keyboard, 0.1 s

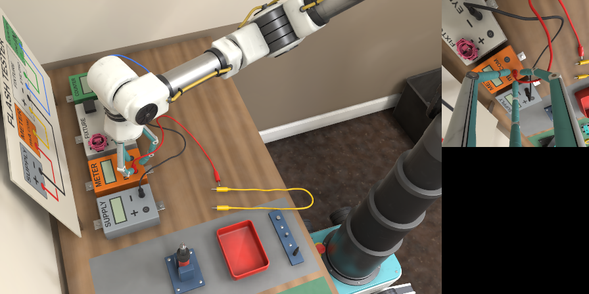R -169 899 537, 0 100 0, 75 0 -66, 25, tips 0 -20 199, 16 9 199, -16 9 199. Base. Camera 981, 4 84 55, 100 -5 0

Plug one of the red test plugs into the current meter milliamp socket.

> z7 thumb 0 1 0 middle 1 -1 -1
